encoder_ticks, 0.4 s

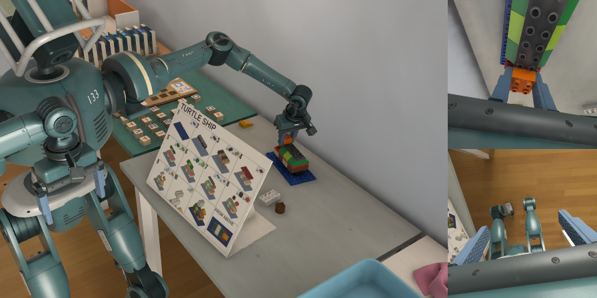R joints 116 40 -87 120 -62 97 -98, 330 -123 1112, 0 0 -100, 0 -100 0, 110. L joints 57 96 -85 72 -90 76 -43, 218 702 844, -27 11 -96, -36 -93 0, 31. Torso joints 387. Base. Camera 1105 -446 1795, -59 57 -57, 69 73 1
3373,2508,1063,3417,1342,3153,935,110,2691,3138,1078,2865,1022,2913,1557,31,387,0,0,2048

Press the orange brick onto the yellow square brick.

3373,2502,1061,3413,1342,3153,937,110,2680,3121,1066,2845,1032,2893,1551,18,387,0,0,2048
